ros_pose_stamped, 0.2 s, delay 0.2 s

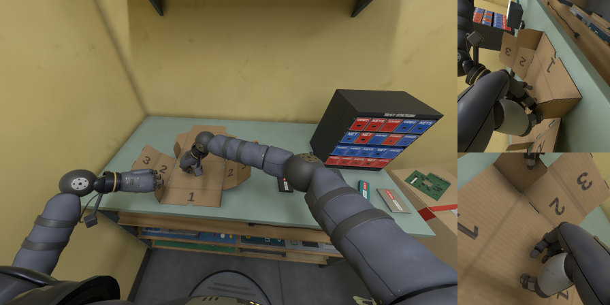R 522 210 20, 19 -13 -97, -3 99 -14, 17, tips 15 23 124, 15 67 124, 6 43 74, -10 40 66, -21 39 59. L 410 315 70, 57 -3 -82, -9 99 -10, 0, tips 15 -39 124, 17 -50 125, 6 -44 70, -10 -40 62, -21 -39 56. Base. Head 7 46. Camera 128 9 572, 69 8 -72, 12 -99 0
right_pose: {position: {x: 0.5220, y: 0.2100, z: 0.0197}, orientation: {x: -0.019, y: 0.993, z: -0.067, w: 0.093}}
right_gripper: {position: 0.0169}
right_thumb: {thumb_x: 0.0152, thumb_y: 0.0231, thumb_z: 0.1242}
right_index: {index_x: 0.0149, index_y: 0.0668, index_z: 0.1243}
right_middle: {middle_x: 0.0063, middle_y: 0.0433, middle_z: 0.0744}
right_ring: {ring_x: -0.0098, ring_y: 0.0400, ring_z: 0.0664}
right_little: {little_x: -0.0210, little_y: 0.0389, little_z: 0.0594}
left_pose: {position: {x: 0.4098, y: 0.3151, z: 0.0699}, orientation: {x: -0.056, y: 0.953, z: -0.033, w: 0.297}}
left_gripper: {position: 0.0000}
left_thumb: {thumb_x: 0.0152, thumb_y: -0.0394, thumb_z: 0.1235}
left_index: {index_x: 0.0168, index_y: -0.0502, index_z: 0.1251}
left_middle: {middle_x: 0.0062, middle_y: -0.0436, middle_z: 0.0704}
left_ring: {ring_x: -0.0099, ring_y: -0.0402, ring_z: 0.0624}
left_little: {little_x: -0.0208, little_y: -0.0394, little_z: 0.0561}
base: {forward: 0.0000, left: 0.0000, turn_left: 0.000}
head: {pan: 0.120, tilt: 0.800}

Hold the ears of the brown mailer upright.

right_pose: {position: {x: 0.5225, y: 0.2072, z: 0.0112}, orientation: {x: -0.019, y: 0.993, z: -0.075, w: 0.090}}
right_gripper: {position: 0.0203}
right_thumb: {thumb_x: 0.0151, thumb_y: 0.0229, thumb_z: 0.1243}
right_index: {index_x: 0.0149, index_y: 0.0733, index_z: 0.1261}
right_middle: {middle_x: 0.0058, middle_y: 0.0437, middle_z: 0.0740}
right_ring: {ring_x: -0.0099, ring_y: 0.0398, ring_z: 0.0663}
right_little: {little_x: -0.0214, little_y: 0.0390, little_z: 0.0594}
left_pose: {position: {x: 0.4248, y: 0.3161, z: 0.0740}, orientation: {x: -0.052, y: 0.987, z: -0.035, w: 0.151}}
left_thumb: {thumb_x: 0.0213, thumb_y: -0.0780, thumb_z: 0.1002}
left_index: {index_x: 0.0258, index_y: -0.0106, index_z: 0.0976}
left_middle: {middle_x: 0.0062, middle_y: -0.0437, middle_z: 0.0658}
left_ring: {ring_x: -0.0099, ring_y: -0.0402, ring_z: 0.0589}
left_little: {little_x: -0.0208, little_y: -0.0394, little_z: 0.0536}
base: {forward: -0.0001, left: 0.0000, turn_left: 0.000}
